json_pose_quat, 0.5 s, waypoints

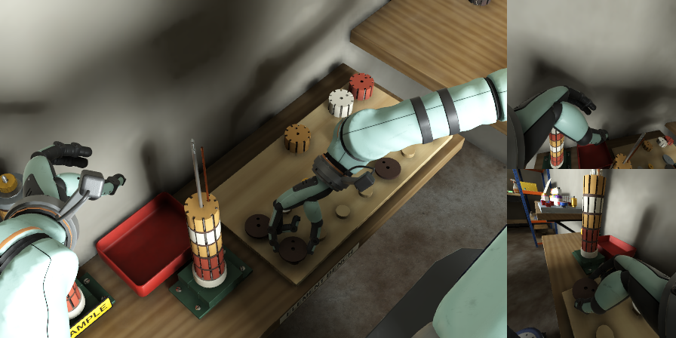R 387 -53 40, -41 49 -77, 77 64 0, 24, tips 13 13 104, 13 64 105, 5 37 58. L 469 181 380, 8 -81 -57, -100 -9 -1, 40, tips 13 -13 104, 18 -65 105, 4 -66 105. Base. Camera 32 378 949, 44 -43 -79, -71 -70 -2
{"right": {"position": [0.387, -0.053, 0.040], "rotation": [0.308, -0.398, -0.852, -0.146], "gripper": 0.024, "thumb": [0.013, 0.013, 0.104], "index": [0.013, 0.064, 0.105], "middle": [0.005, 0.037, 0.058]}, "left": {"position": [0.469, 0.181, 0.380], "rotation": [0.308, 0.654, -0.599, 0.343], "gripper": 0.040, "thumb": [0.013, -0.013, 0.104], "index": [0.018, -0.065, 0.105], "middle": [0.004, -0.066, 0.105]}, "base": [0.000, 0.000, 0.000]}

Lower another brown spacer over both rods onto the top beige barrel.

{"right": {"position": [0.393, -0.043, 0.133], "rotation": [0.287, -0.507, -0.792, -0.184], "gripper": 0.010, "thumb": [0.014, 0.031, 0.101], "index": [0.015, 0.047, 0.102], "middle": [0.005, 0.037, 0.054]}, "left": {"position": [0.469, 0.181, 0.381], "thumb": [0.012, -0.013, 0.104]}}
